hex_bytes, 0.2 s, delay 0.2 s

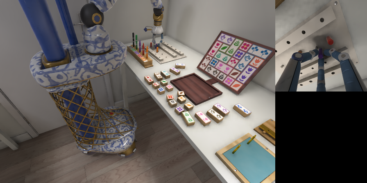R 145 468 1130, 0 100 0, 57 -1 82, 18, tips 0 -16 147, 15 9 147, -15 9 147. Base. Camera 1312, -1 65 76, 100 2 0

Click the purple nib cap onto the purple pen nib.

800800800800800800FFF8008097FB7FC7F47FA7F78017FB800800800
